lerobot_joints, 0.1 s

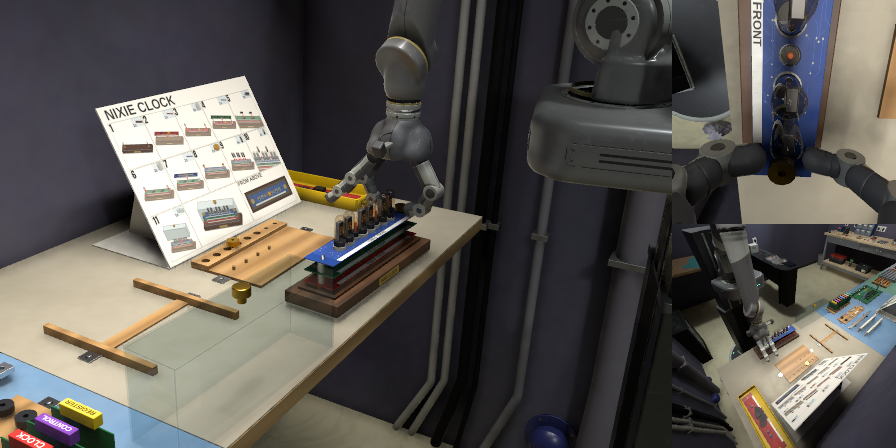R joints 23 36 1 136 -6 10 -7, 389 -135 88, 0 0 -100, 97 -25 0, 29, tips 0 -27 158, 30 123 159, 0 26 160, -30 125 157. Torso joints 890. Base. Camera 136 1078 541, 27 -89 -36, -95 -30 3
{"j1.pos": 23.0, "j2.pos": 35.6, "j3.pos": 0.7, "j4.pos": 135.8, "j5.pos": -5.8, "j6.pos": 10.0, "j7.pos": -7.0, "grip.pos": 19, "thumb_x.pos": 0.0, "thumb_y.pos": -26.9, "thumb_z.pos": 157.6, "index_x.pos": 30.3, "index_y.pos": 122.9, "index_z.pos": 158.6, "middle_x.pos": 0.0, "middle_y.pos": 25.5, "middle_z.pos": 159.9, "ring_x.pos": -30.3, "ring_y.pos": 124.6, "ring_z.pos": 156.7, "t1.pos": 889.7, "forward.pos": 0.0, "left.pos": 0.0, "turn_left.pos": 0.0}

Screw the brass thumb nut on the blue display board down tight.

{"j1.pos": 25.5, "j2.pos": 35.5, "j3.pos": 1.0, "j4.pos": 135.7, "j5.pos": -6.6, "j6.pos": 10.2, "j7.pos": -8.6, "grip.pos": 19, "thumb_x.pos": 0.0, "thumb_y.pos": -27.2, "thumb_z.pos": 157.2, "index_x.pos": 30.3, "index_y.pos": 125.2, "index_z.pos": 156.4, "middle_x.pos": 0.0, "middle_y.pos": 25.4, "middle_z.pos": 159.4, "ring_x.pos": -30.3, "ring_y.pos": 123.8, "ring_z.pos": 157.6, "t1.pos": 889.7, "forward.pos": -0.1, "left.pos": 0.0, "turn_left.pos": 0.0}
